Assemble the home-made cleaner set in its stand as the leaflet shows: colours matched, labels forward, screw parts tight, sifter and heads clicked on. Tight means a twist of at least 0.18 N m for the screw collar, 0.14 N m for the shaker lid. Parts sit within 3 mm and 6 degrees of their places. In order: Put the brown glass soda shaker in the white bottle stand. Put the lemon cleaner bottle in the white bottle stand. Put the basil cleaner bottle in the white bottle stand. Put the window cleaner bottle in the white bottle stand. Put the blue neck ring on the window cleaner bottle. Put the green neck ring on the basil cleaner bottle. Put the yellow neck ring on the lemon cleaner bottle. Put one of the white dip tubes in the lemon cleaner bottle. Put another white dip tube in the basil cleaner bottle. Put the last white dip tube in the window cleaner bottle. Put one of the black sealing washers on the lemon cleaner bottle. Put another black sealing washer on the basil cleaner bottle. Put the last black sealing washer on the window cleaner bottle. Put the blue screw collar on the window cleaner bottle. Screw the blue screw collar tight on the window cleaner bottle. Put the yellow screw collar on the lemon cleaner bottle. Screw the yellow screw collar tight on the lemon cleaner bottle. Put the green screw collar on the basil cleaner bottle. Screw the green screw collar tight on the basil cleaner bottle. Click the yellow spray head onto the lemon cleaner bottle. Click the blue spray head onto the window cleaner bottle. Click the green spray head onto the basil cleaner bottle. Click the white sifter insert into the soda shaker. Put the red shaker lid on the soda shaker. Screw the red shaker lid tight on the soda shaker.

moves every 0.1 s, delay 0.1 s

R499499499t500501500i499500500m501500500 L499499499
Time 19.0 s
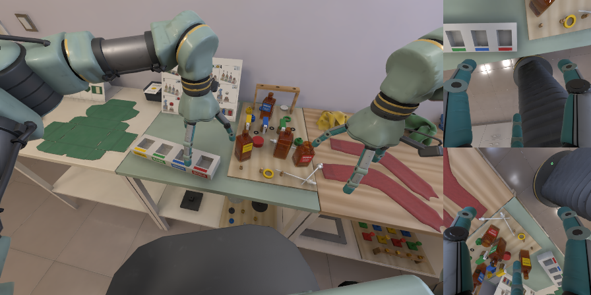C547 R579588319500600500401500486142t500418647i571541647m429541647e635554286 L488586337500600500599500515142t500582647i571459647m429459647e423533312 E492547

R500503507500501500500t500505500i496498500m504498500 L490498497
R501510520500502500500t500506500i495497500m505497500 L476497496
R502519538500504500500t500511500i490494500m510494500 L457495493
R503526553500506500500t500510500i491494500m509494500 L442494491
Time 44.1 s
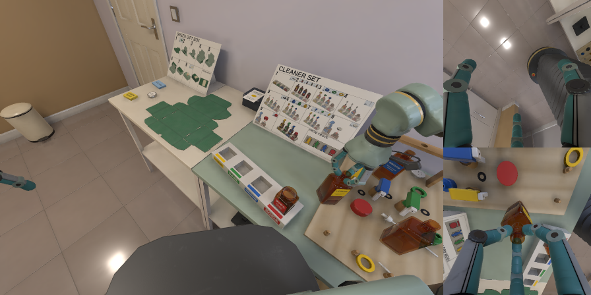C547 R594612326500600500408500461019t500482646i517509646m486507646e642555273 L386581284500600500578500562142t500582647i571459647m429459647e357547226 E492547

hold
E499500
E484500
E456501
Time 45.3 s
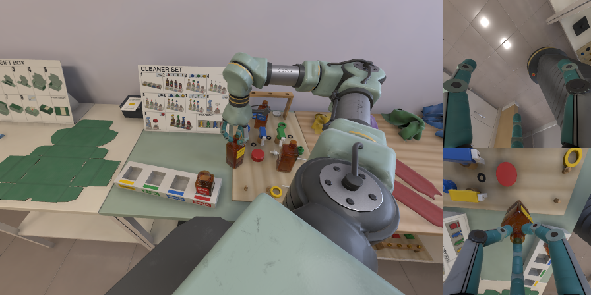C547 R507611363500600500458500409019t500483646i517507646m487509646e577555356 L380581192500600500516500599142t500582647i571459647m429459647e398547129 E450547

hold
hold
hold
hold
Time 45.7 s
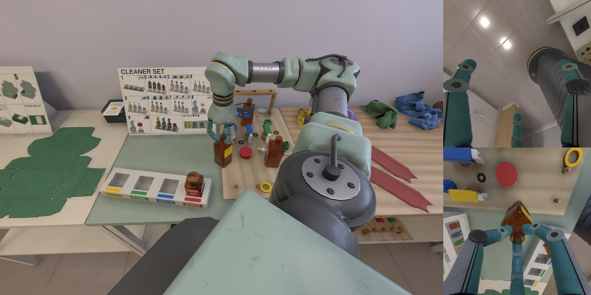C547 R502611363500600500461500408019t500483646i517508646m486508646e573555359 L381581188500600500513500599142t500582647i571459647m429459647e401547126 E448547

R488493496500503500500
R474487492500506500500
R455480487500511500500
R442477483500514500500
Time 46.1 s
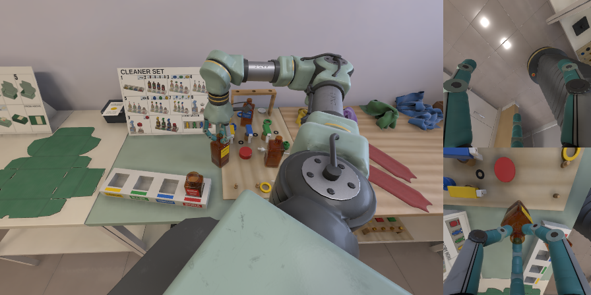C547 R496609362500600500456500410019t500483646i517508646m486508646e566554361 L381580188500600500513500599142t500582647i571459647m429459647e401547126 E448547

R432476480500516500500
R428476478500517500500
R426478477500518500500
R426481477500519501500
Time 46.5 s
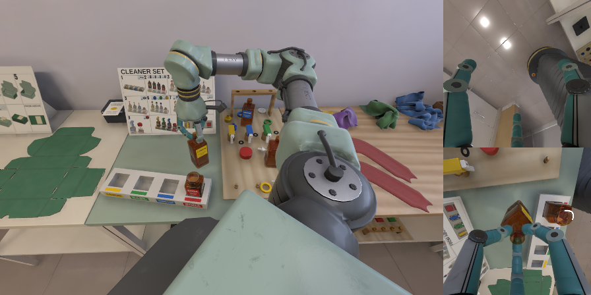C547 R474602355501600500441500419019t500483646i517508646m486508646e542553367 L382581188500600500513500599142t500582647i571459647m429459647e402547126 E448547

R426485477500519501500t501516492i480490489m515487490
R425489478500519501500
R425493478500518500500
R424496478500518500500
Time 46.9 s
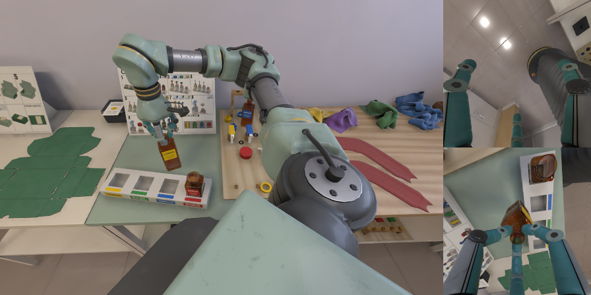C547 R450598348501600500425500434019t500482646i516508645m486507646e516552367 L382581188500600500513500599142t500582647i571459647m429459647e402547126 E448547

R426499478501518501500
R428502478501518501500
R435504480501516501500
R442506482500515501500
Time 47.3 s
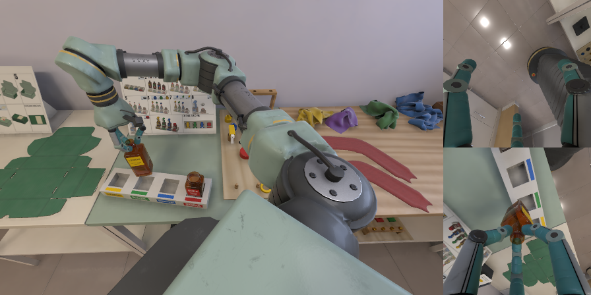C547 R427599341501600500414501450019t500482646i516508645m486507646e493552359 L382581188500600500513500599142t500582647i571459647m429459647e402547126 E448547

R452507486500512501500
R461506489500510501500
R471505492500507501500
R480503494500505501500
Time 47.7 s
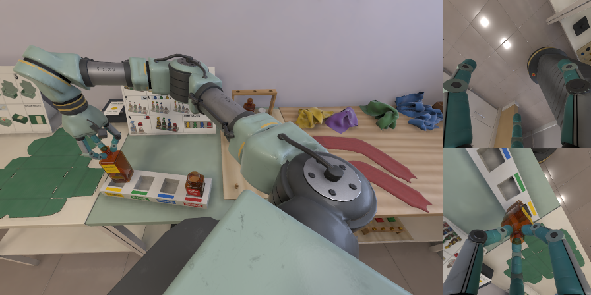C547 R412601337501600500408501461019t500482646i516508645m485507646e480554352 L382581188500600500513500599142t500582647i571459647m429459647e402547126 E448547

R489501496500503501500
hold
hold
hold
